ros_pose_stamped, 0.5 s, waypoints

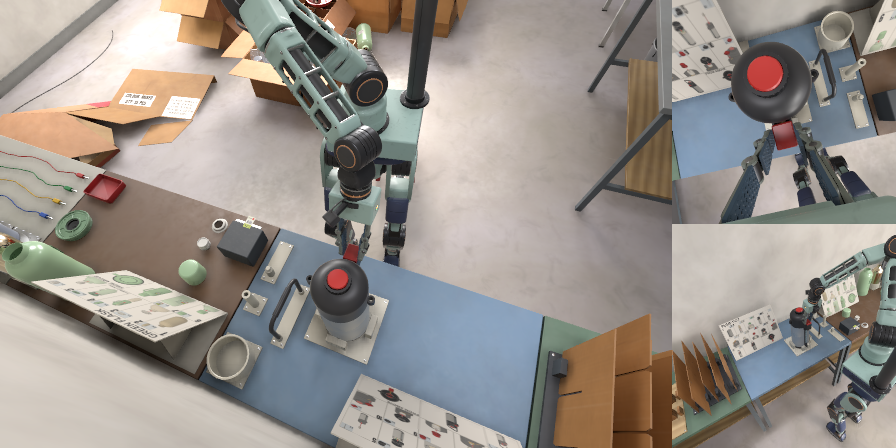R 457 57 315, 26 -3 -97, -13 -99 0, 35. Base. Camera 809 174 1071, -47 -20 -86, -24 97 -9
pose: {position: {x: 0.4566, y: 0.0566, z: 0.3155}, orientation: {x: 0.989, y: -0.064, z: 0.131, w: 0.008}}
gripper: {position: 0.0346}
base: {forward: 0.0000, left: 0.0000, turn_left: 0.000}

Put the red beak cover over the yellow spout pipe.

pose: {position: {x: 0.4567, y: 0.0567, z: 0.3165}, orientation: {x: 0.989, y: -0.064, z: 0.130, w: 0.013}}
gripper: {position: 0.0598}
base: {forward: -0.0001, left: 0.0001, turn_left: 0.000}
